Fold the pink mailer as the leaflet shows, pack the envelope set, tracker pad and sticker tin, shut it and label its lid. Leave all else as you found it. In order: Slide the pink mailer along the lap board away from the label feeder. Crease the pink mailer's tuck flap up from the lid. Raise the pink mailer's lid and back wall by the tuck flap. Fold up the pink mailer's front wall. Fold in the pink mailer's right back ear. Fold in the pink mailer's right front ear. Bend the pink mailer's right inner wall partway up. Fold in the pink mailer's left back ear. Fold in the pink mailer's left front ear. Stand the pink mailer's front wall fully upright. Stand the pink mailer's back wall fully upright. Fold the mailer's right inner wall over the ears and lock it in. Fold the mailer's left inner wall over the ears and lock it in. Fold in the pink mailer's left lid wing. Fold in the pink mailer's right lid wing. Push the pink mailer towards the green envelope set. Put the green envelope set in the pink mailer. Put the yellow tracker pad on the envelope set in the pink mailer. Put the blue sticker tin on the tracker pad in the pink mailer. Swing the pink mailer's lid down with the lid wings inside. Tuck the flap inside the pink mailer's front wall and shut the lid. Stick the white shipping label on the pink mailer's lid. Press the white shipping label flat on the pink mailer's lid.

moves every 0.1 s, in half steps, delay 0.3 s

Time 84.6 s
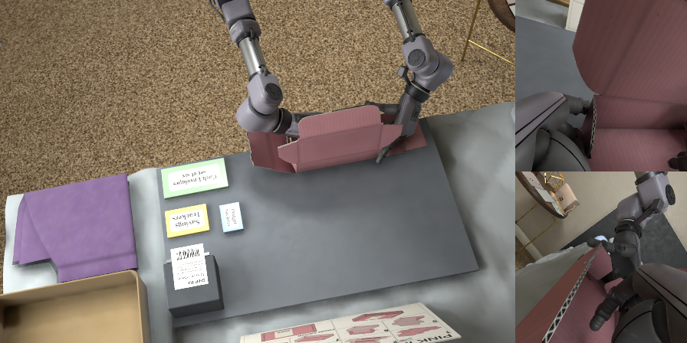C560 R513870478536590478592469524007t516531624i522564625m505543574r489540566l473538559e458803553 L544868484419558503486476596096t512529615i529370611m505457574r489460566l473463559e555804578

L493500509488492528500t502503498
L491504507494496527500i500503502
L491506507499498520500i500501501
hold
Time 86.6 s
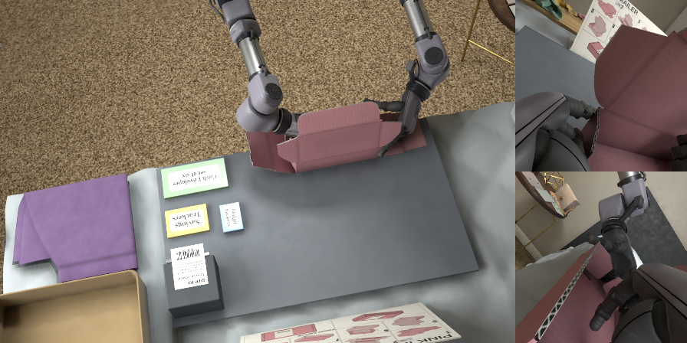C560 R513870478536590478592469524007t516531624i522564625m505543574r489540566l473538559e458803553 L544865484408537485479487597096t513534611i528377616m505457574r489460566l473463558e561804582

R465448503499500504500t506460493i501511500
R451432501495502503500t498492497i501511500
R434426498491502507500t493516503i501508500
R418444508485504506500t492522504
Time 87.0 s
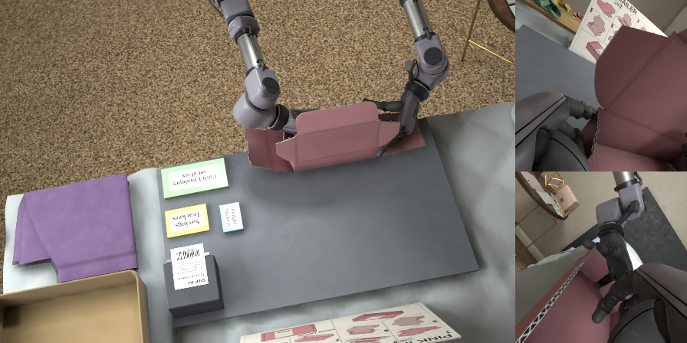C560 R510865478535591478593470524055t523489623i523575625m505543574r489540566l473538559e458804555 L543865484408536486480487597096t513534611i528378616m505457574r489460566l473463558e561805582

R407460516479506503500t495517502
R400480534476510500500t498511500
R394486545472512500500t500506500
R397492555470514500500
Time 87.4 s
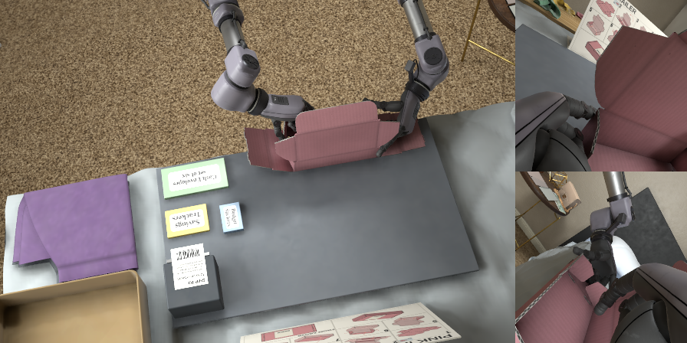C560 R494850479530590468594477524046t515502624i524585625m505543574r489540566l473538559e445806565 L543865484408536486480487597096t513534611i528378616m505457574r489460566l473463558e561804581

R398492558469518502500
R409506555470520500500
R424524547472522496500
R442544536477520493500
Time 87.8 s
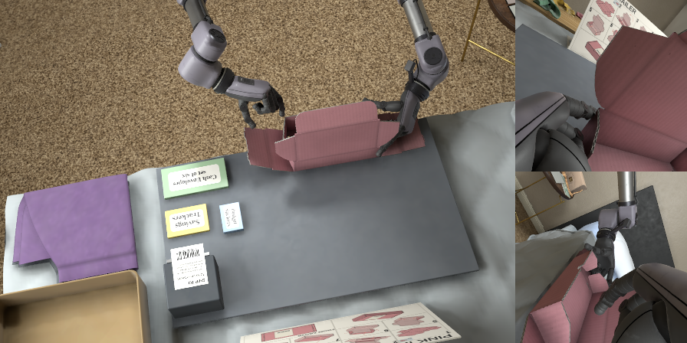C560 R475848486527582450596481520041t515508624i524585625m505543574r489540566l473538559e427803579 L543865484408536486480487597096t513534611i528378616m505457574r489460566l473463558e561804581

R457560530481518491500
R471570518485514492500
R486570502491508493500
R496552485495504493500
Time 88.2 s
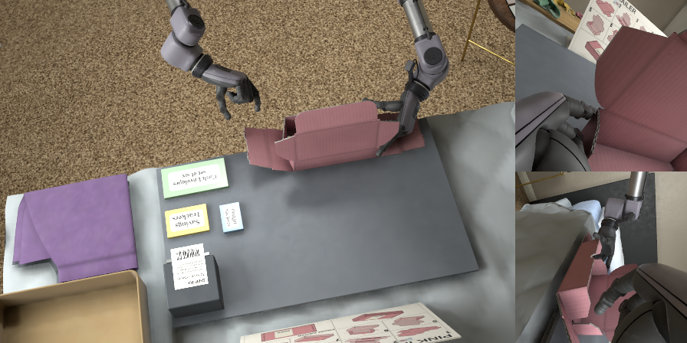C560 R461853494521570432598480509041t515508624i524585625m505543574r489540566l473538559e408793595 L543865484408536486480487597096t513534611i528378616m505457574r489460566l473463558e561804581

R504530476495502493500
R507508469495500493500
R510494459495500491500
R516484458500494488500
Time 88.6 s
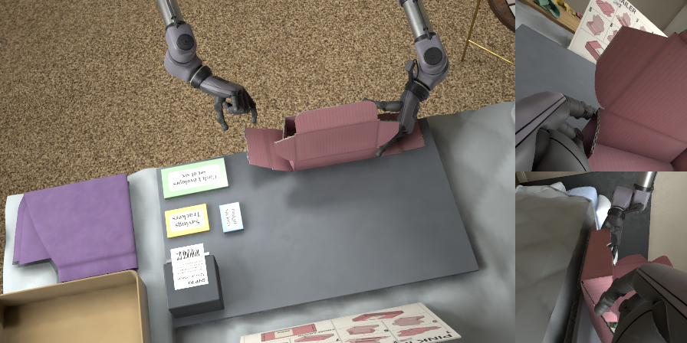C560 R459865493520565426597475504041t515508624i524585625m505543574r489540566l473538559e407794592 L543865484408536486480487597096t513534611i528378616m505457574r489460566l473463558e561804581

R523478467503484480500
R526474472509476479500
R528474472514470486500
R532476472517466492500 Lt501497503i500503502
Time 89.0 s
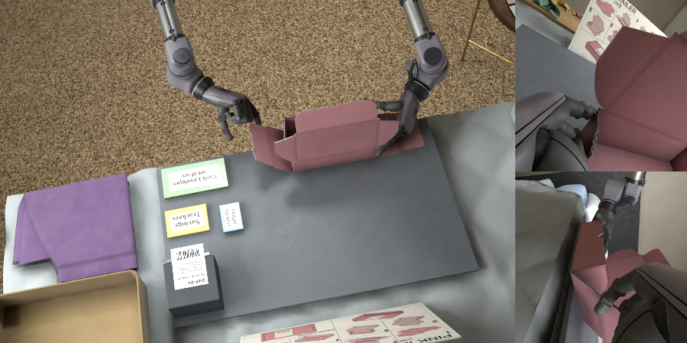C560 R462863485527561426594467507040t515508624i524584625m505543574r489540566l473538559e409796585 L543865484408536486480487597096t513534611i528378616m505457574r489460566l473463558e561804581

R532482474519466497500 Lt501496503
R530488474521468497500 Lt501495504
R533488469522468499500 Lt501496503
R531492468524472502500 Li500503502
